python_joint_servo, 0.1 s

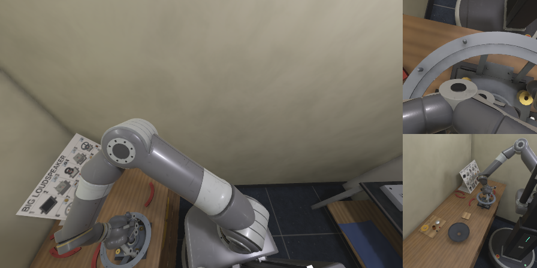R joints -50 52 40 106 -61 76 -89, 156 416 72, 5 -39 -92, -100 -1 -5, 33, tips 0 30 123, 30 -53 60, 0 87 178, -30 -54 58. Torso joints 819. Base. Camera 16 141 865, 64 -13 -75, -20 -98 0
arm.servo_j([-0.869, 0.902, 0.701, 1.844, -1.071, 1.321, -1.545])
arm.gripper.move(0.033)
arm.move_thumb(0.000, 0.030, 0.123)
arm.move_index(0.030, -0.053, 0.060)
arm.move_middle(0.000, 0.087, 0.178)
arm.move_ring(-0.030, -0.054, 0.058)
torso.move(0.819)
base.move(0.000, 0.000, 0.000)

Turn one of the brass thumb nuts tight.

arm.servo_j([-0.887, 0.924, 0.691, 1.793, -1.075, 1.343, -1.563])
arm.gripper.move(0.035)
arm.move_thumb(0.000, 0.029, 0.123)
arm.move_index(0.030, -0.052, 0.060)
